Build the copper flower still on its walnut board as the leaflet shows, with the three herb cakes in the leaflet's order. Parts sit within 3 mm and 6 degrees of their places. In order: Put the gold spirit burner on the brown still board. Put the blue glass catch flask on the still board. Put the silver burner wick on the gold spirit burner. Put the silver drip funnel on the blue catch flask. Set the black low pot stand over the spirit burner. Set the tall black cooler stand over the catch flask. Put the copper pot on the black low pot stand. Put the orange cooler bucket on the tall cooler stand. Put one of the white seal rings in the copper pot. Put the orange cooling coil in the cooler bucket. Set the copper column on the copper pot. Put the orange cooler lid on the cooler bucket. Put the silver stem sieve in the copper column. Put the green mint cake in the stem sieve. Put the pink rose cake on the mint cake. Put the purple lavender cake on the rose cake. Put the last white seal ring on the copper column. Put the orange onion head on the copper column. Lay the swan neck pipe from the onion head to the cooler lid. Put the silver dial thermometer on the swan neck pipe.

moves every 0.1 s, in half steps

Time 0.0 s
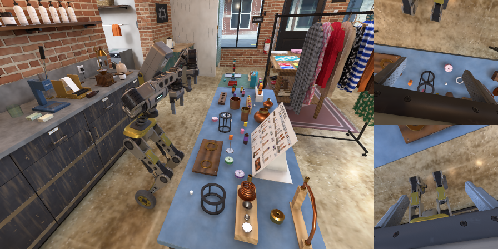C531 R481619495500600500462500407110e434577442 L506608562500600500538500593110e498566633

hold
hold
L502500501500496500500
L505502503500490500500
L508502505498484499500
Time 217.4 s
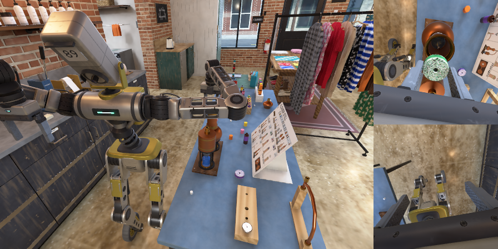C531 R369580374500600500402500517110e307539407 L528608478500600501592501462049e542577411

L505500510501500498500
L510502521
L514508526
L514516526
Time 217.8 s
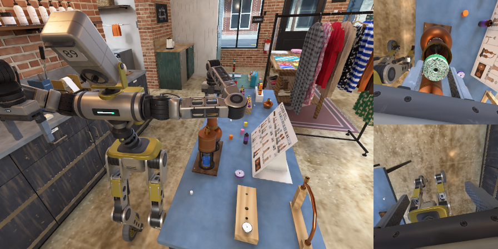C531 R369580374500600500402500517110e307539407 L530609482501600502592500462049e542578414

L509522515501500498500
L502522504
L500518500
L500516500
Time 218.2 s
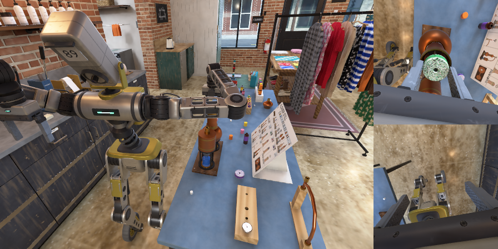C531 R369580373500600500402500517110e307539407 L531613484501600502592500462049e542578414

L500516500
L500514500
hold
hold
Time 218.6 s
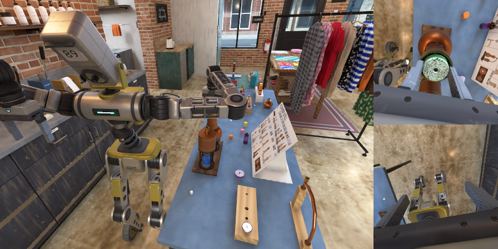C531 R369580374500600500402500517110e307539407 L531616484501600502592500462049e542578414

hold
L501498498500500500517
hold
hold
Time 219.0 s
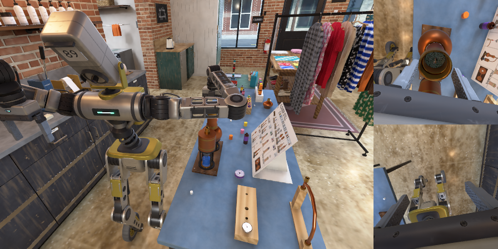C531 R369580374500600500402500517110e307539407 L531615484501600502592500462066e542578413

hold
hold
hold
L500486500
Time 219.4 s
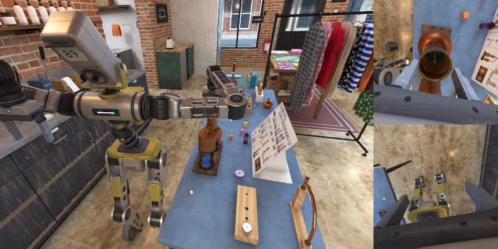C531 R369580374500600500402500517110e307539407 L531615483501600502592500462066e542578413

L498470496
L494464480
L491468463500500500508
L492478461
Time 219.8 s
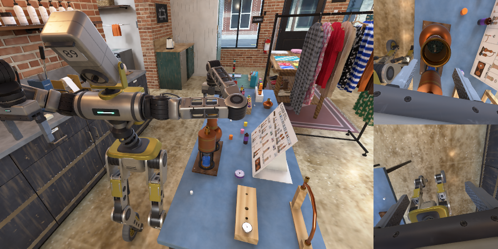C531 R369580373500600500402500517110e307539407 L530608478501600502592500462074e542577411

L494490472
L497496486
hold
hold
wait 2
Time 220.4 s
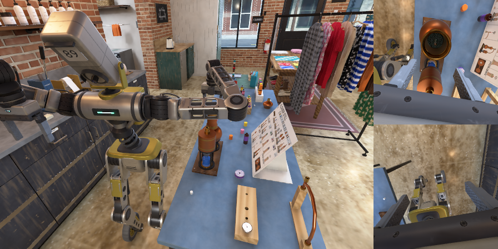C531 R369580374500600500402500517110e307539407 L529607475501600502592500462074e541576407

hold
B498500500
B492500500
B484500500
B476500501
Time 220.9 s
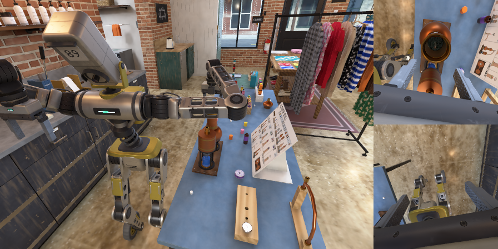C531 R370580377500600500402500517110e308539411 L530607478501600502592500462074e542576411

B468500501
B460500501
B454500501
B448500501
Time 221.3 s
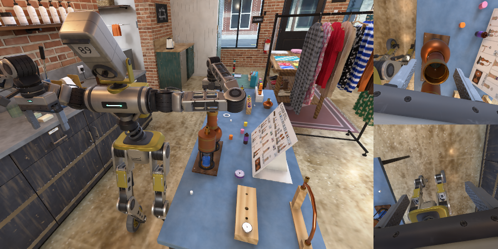C531 R373580393500600500401500517110e311539427 L532607496501600502593500462074e545576428

B443500501
B439500501
B435500501
B433500501
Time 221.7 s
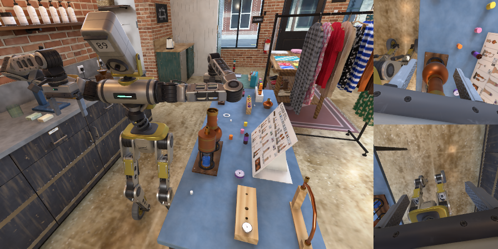C531 R378580420500600500401500517110e315539453 L537607523501600502593500462074e549576455

B432500502
B431500502
B431500501
B433500501
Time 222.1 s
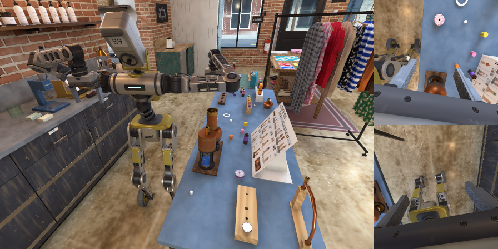C531 R383580450500600500401500516110e321539483 L542607554501600502593500463074e555576486

B436500502
B440500502
B445500501
B450500501
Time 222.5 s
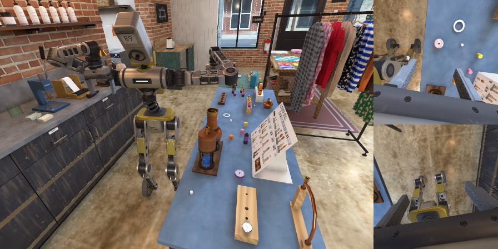C531 R388580477500600500401500516110e325539509 L546607581501600502593500463074e559576513

B455499501
B462499501
B469500500
B477501500
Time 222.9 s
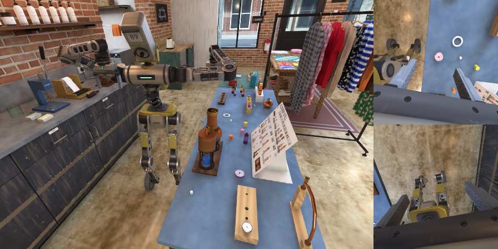C531 R390580494500600500401500516110e328539526 L548607599501600502593500463074e562576531

B485500500
hold
hold
hold
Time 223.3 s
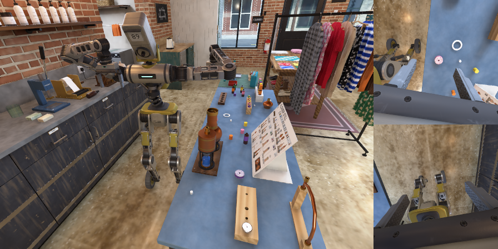C531 R391580497500600500401500516110e328539530 L549607602501600502593500463074e563576534

hold
hold
hold
hold
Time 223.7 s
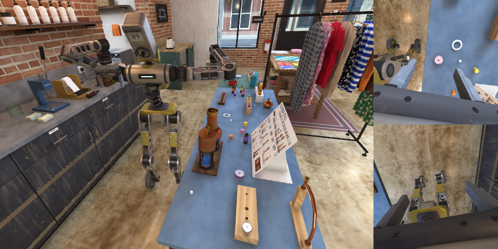C531 R391580497500600500401500516110e328539530 L549607602501600502593500463074e562576534

L501512491500504500500
L499524483500510500500
L500538471499516502500
L501552462499520502500
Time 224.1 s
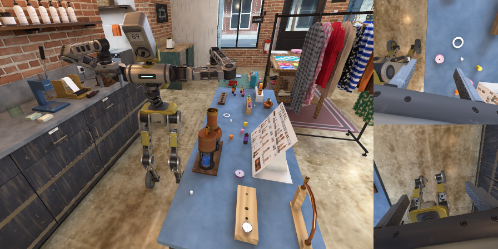C531 R391580497500600500401500516110e328539530 L549612598501600502590500457074e561574529

L502568453500526500500
L500578448500530500500
L500582448499528502500
L501586451499528502500
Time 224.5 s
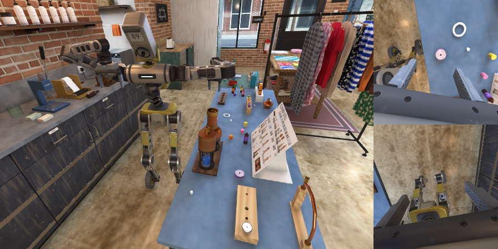C531 R391580497500600500401500516110e328539530 L549629588501600501579500439074e555569515

L502588453500526500500
L499588457500524500500
L499588464499520502500
L500588471499516502500
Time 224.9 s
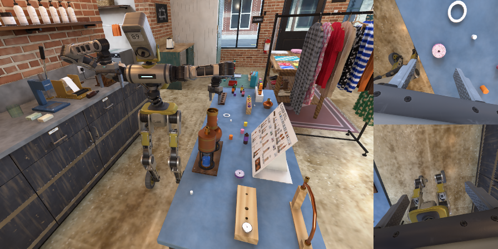C531 R391580497500600500401500516110e328539530 L549649578500600500567500425074e553566512

L500578481500510500500
L500562488500506500500
L500542493500504500500
L499526497
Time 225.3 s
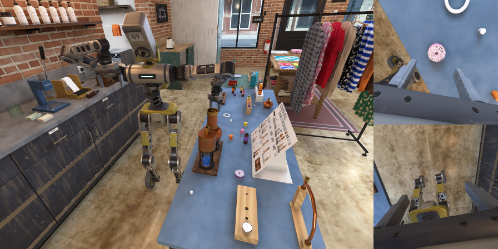C531 R391580497500600500401500516110e328539530 L549663575499600500562500422074e555568515

L500514500
hold
hold
hold
hold
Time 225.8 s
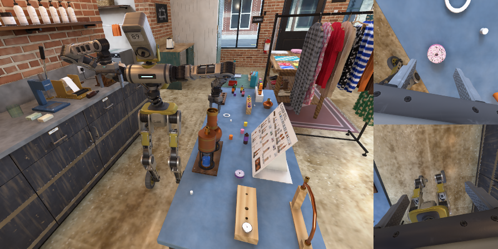C531 R391580497500600500401500516110e328539530 L549665575500600500562500421074e556568516

L502508501
L503520499
L503532499499500497500
L503540502
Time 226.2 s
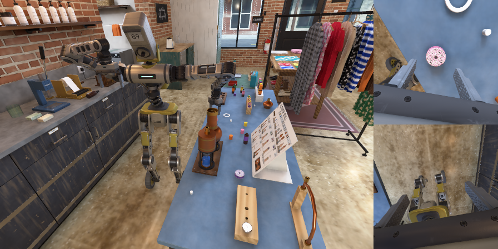C531 R391580497500600500401500516110e328539530 L550670575501600500562499422074e557570519

L503546502500500500500
L502550501
L502544501
L500534500
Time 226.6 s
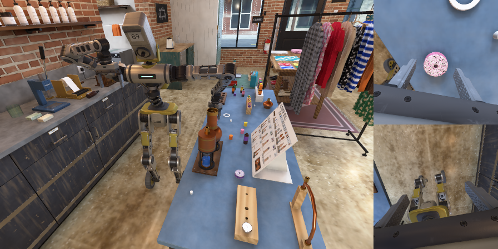C531 R391580497500600500401500516110e328539530 L550680575500600500562500421074e560574525

L500524500
L500516500
hold
hold
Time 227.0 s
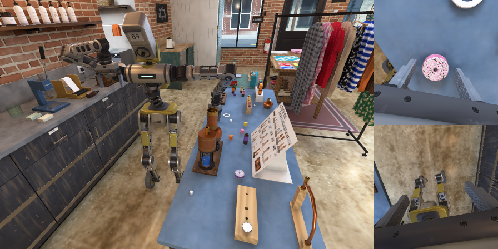C531 R391580497500600500401500516110e328539530 L550683575500600500562500421074e561575528

L500500500500500500472
hold
hold
hold
hold
L500500500500500500496
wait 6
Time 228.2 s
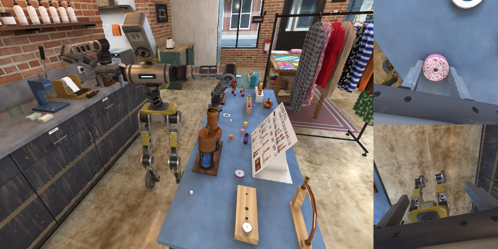C531 R391580497500600500401500516110e328539530 L550683575500600500562500421049e561575527

L498486499
L498468499
L501448498
L501432498
